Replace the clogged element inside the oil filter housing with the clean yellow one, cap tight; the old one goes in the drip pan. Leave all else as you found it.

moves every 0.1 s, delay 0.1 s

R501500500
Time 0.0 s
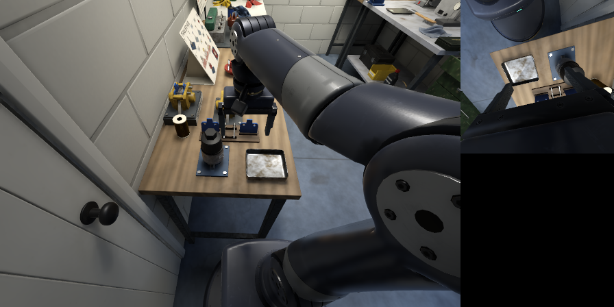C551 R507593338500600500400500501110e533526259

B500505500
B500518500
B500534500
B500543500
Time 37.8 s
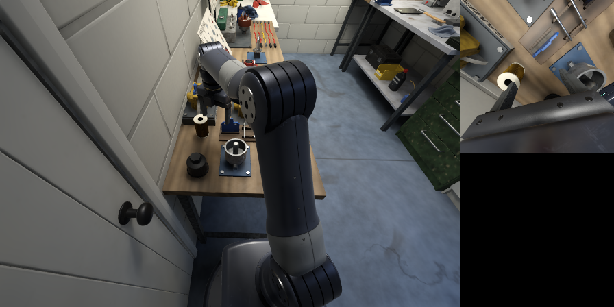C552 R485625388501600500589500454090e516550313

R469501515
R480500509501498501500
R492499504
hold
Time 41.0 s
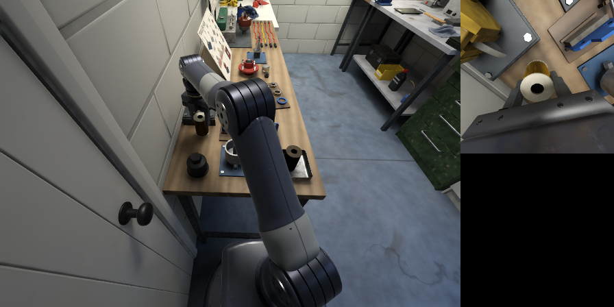C552 R470635395500600500591500459055e508562322

R502450498
R507452493500499500500
R516460484500498500500
R526471474500497500500
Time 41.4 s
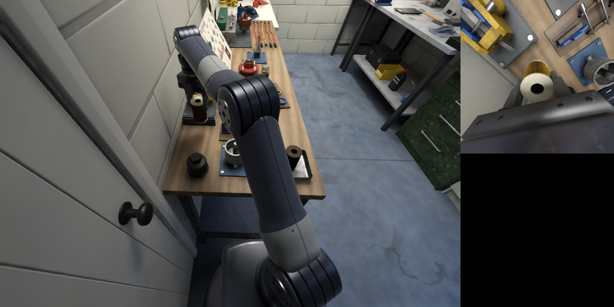C552 R472613393500600500592500460055e511556317

R533486467500496500500
R535496464500495500500
R536499463500495500500
R536499463500496500500
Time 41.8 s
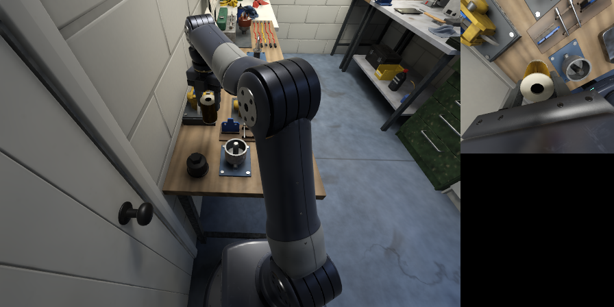C552 R484608381500600500594500465055e518544305

R536500463500496500500
R535500464500496500500
R533501466499496500500
R526504474499497499500
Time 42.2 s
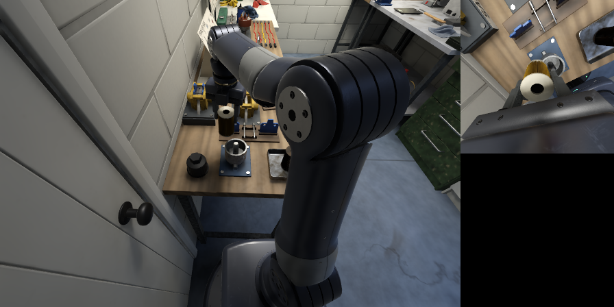C552 R501608363499600501596501472055e530534284

R515509486
R505509495500499500500
R501505498
hold
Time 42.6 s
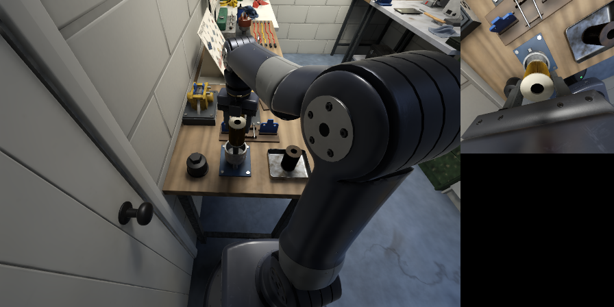C552 R506612358500600500597500474055e532533281

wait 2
R501499500
hold
R500500501
hold
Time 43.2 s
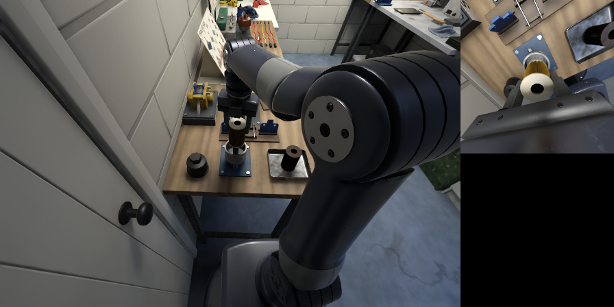C552 R507612358500600500597500475055e532533281

hold
R501499499
hold
R501500499
R501505499
R501510499
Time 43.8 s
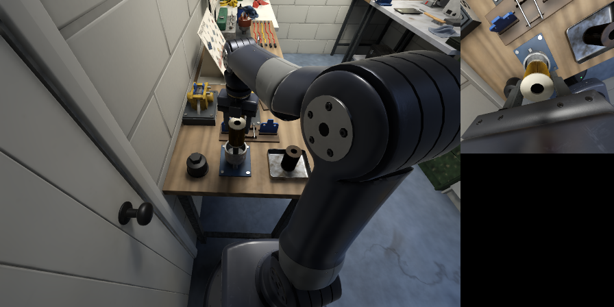C552 R506612358500600500597500475055e532533281

R501515499
R501519500
R501525499
R502530499
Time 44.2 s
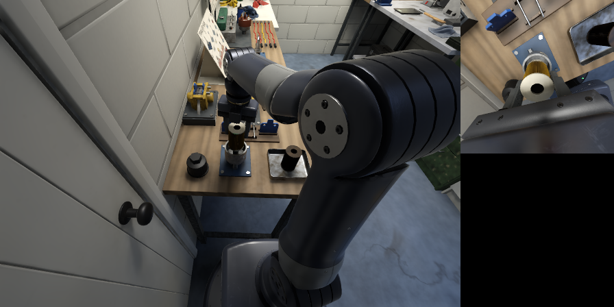C552 R506618358499600500597501475055e531533283

R502531500
R502528500
R502523499
R502516499
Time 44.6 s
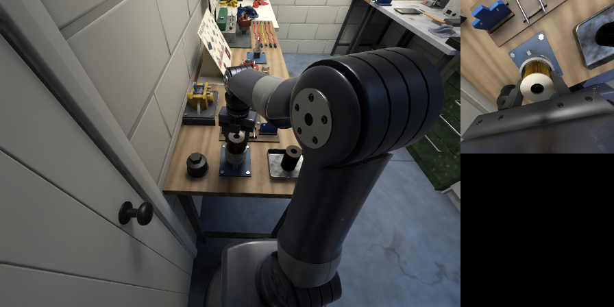C552 R506628359499600500597501475055e530534287

R502510499
R502510499
hold
hold
R502505499499500499513
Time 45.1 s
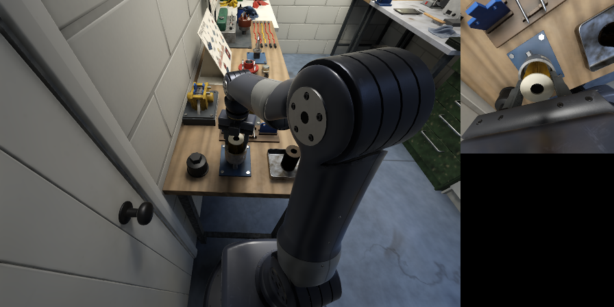C552 R506630359499600501597501475055e530535288

R502500499
R502498499
hold
hold
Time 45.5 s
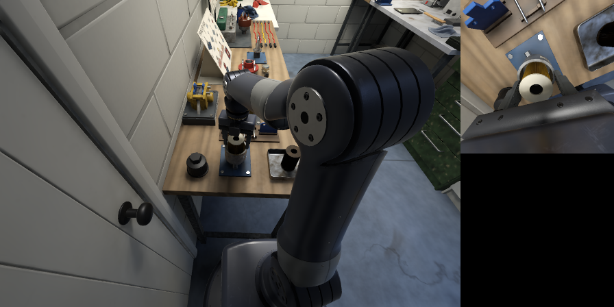C552 R506630358500600500597500475068e530535287

R500499500
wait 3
R501493500500500501532
R501486500
R500474499
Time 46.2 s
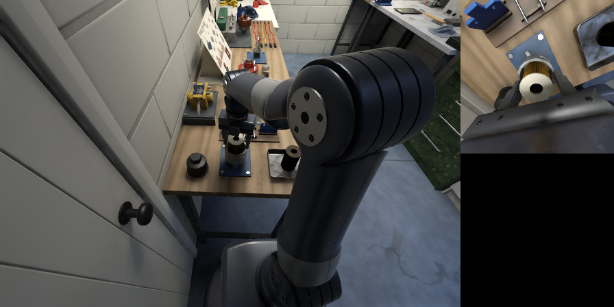C552 R506629358500600500597500475071e530534287

R497466498
R483470494500496500500
R468481490500491500500
R458492487500488500500
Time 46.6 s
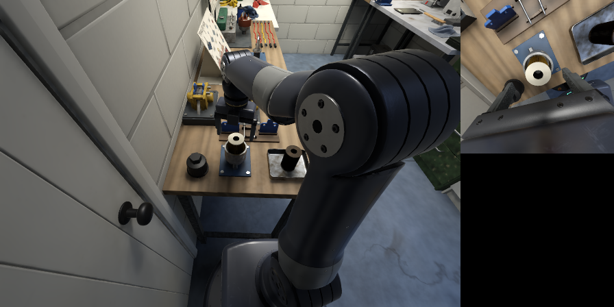C552 R503617357499600500597501477100e530533283

R454498486500488500500
R453501485500488500500
R455503485500488500500
R462511487500489500500
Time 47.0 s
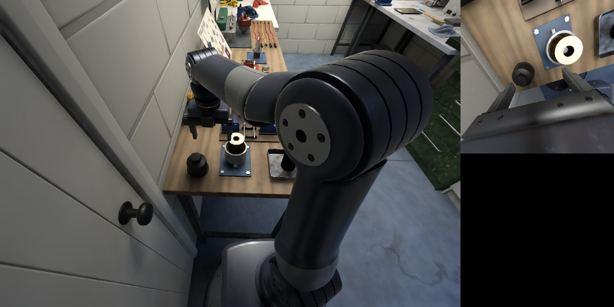C552 R481616351500600500600500497100e523534283

R471519490500492501500
R485520495500496501500
R496515498
R501508499
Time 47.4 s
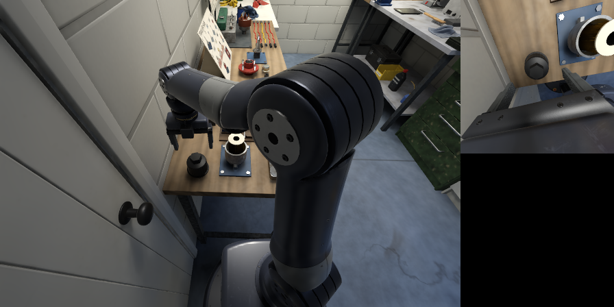C552 R471622348500600500600500506100e520536285

hold
hold
hold
R501506500500499500486
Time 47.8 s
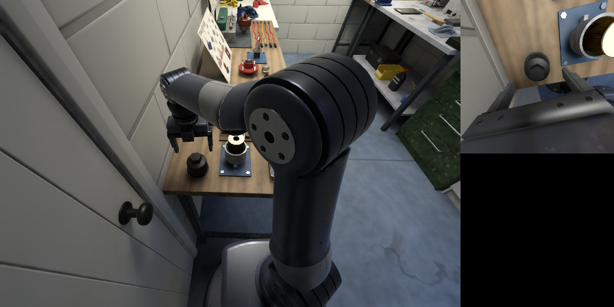C552 R471624347500600500600500507100e519536286

R501514499
R501524499
R500533499
R500538499
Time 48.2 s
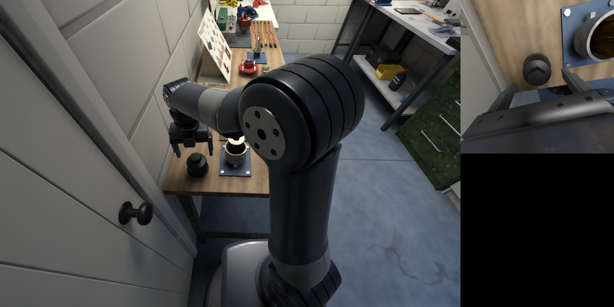C552 R471632347500600500600500507093e518537287

R501537498
R501527498
R501517499
R501508499
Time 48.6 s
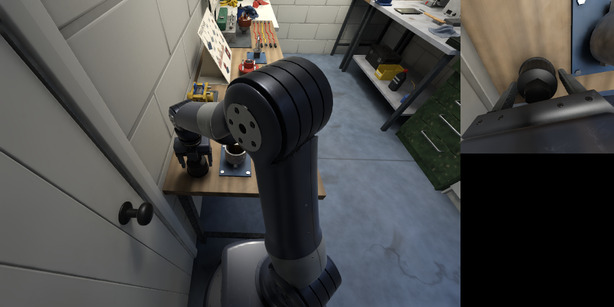C552 R471646347500600500600500507086e513540292

hold
hold
hold
R501499500500500501460
R501499500500500501460
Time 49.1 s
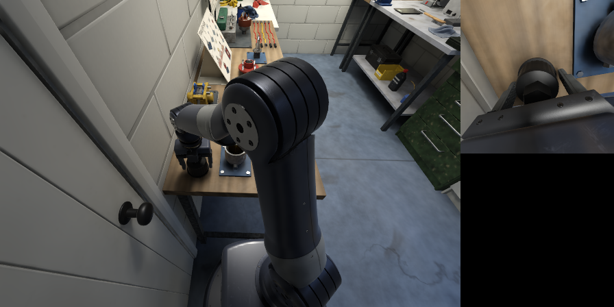C552 R471648347500600500600500507085e513540293

R501499500500500500460
R501499499500500500460
R501499499500500500490
R501499500500500500490
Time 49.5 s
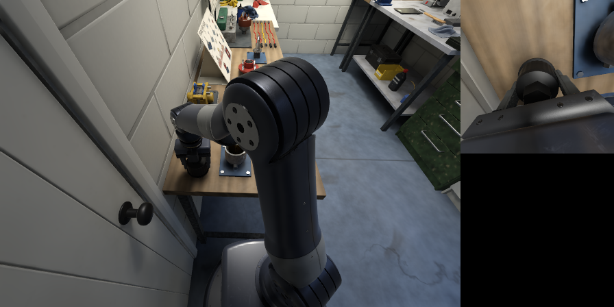C552 R471647347500600500600500507072e513540293

R501495500500500500490
R501488500
R501476500
R501462499
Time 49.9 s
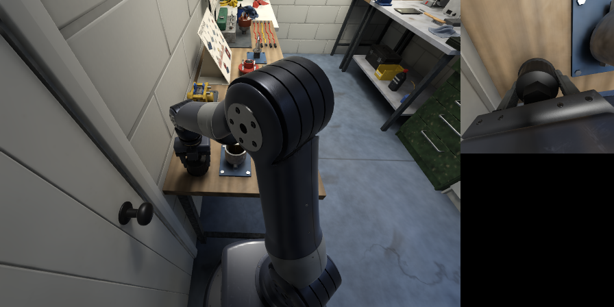C552 R471644347500600500600500507071e514540292

R501451499
R501446500
R503446501
R508449502
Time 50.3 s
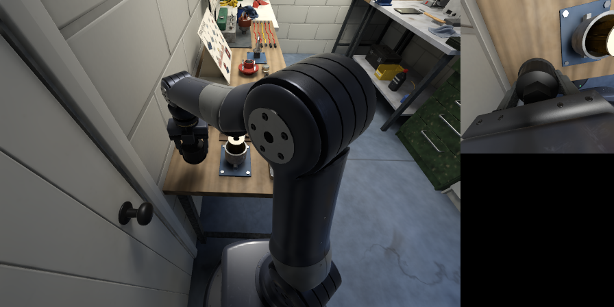C552 R471623347500600500600500507071e519536286

R520458506
R536476511
R548491515
R553498516
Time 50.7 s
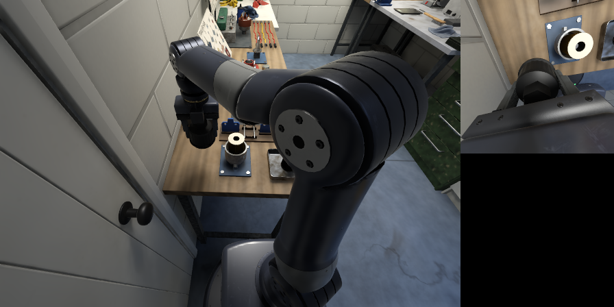C552 R482609351499600500600501507071e525534281

R552501516
R549503515
R538507512
R522512506
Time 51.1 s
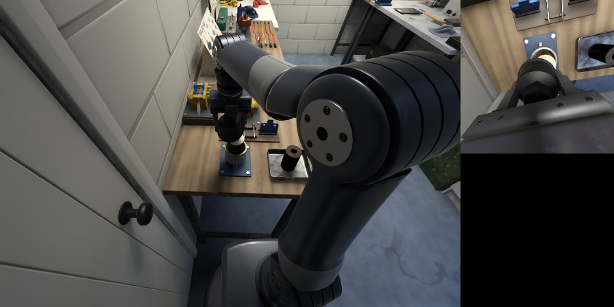C552 R503610357499600500600501507071e531533281

R508511502500499500500
R502505500
hold
hold
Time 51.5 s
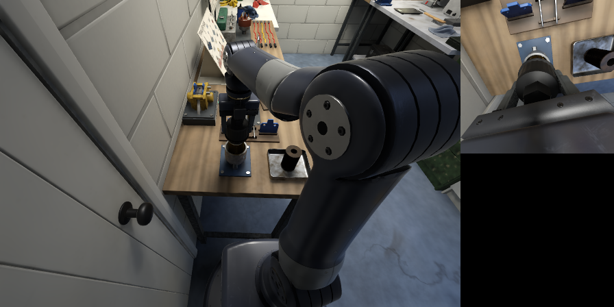C552 R506614358499600500600501508071e532533282

hold
hold
hold
R500499499
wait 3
R501505500
R501512500500500499500
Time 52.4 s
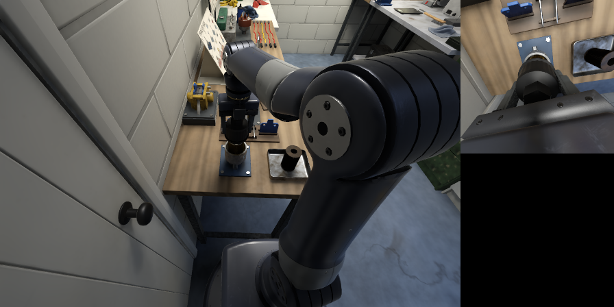C552 R506614358499600500600501508071e532533282

R501518500
R500521499
R501522499
R501519499
